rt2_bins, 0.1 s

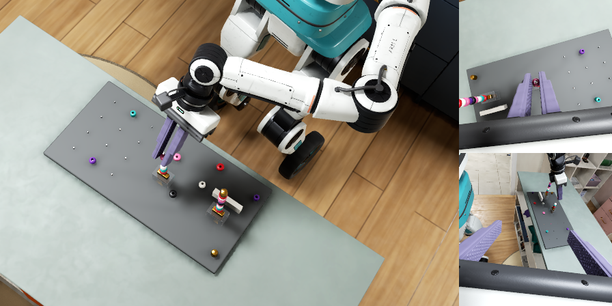R 365 -299 387, 21 80 -57, 98 -18 10, 128. L 608 106 157, 44 2 -90, 4 -100 0, 14. Camera 961 460 1344, -35 -20 -91, -69 72 11

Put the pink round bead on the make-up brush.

0 128 128 128 128 128 128 0 128 128 120 128 128 128 255
